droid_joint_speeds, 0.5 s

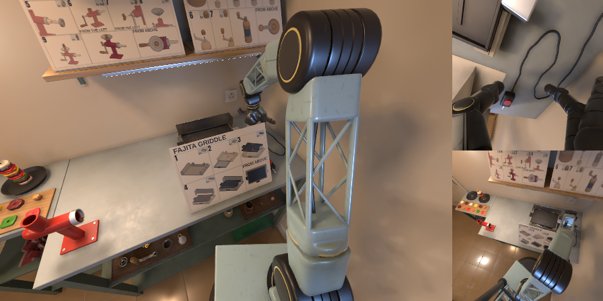R joints -9 27 -3 100 -14 58 58, 705 11 109, -3 -23 -97, 72 -68 14, 81, tips 0 -60 176, 30 125 157, 0 45 178, -30 123 158. Torso joints 410. Base. Camera 21 201 703, 69 -2 -72, -3 -100 0

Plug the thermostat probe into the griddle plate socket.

[0.06, 0.08, -0.10, 0.03, 0.16, 0.28, 0.25, 0.63, 0.000, 0.030, 0.000, 0.000, 0.000, 0.000, 0.000, -0.003, 0.000, 0.000, 0.000, 0.000, 0.000, 0.000, 0.000, 0.000]
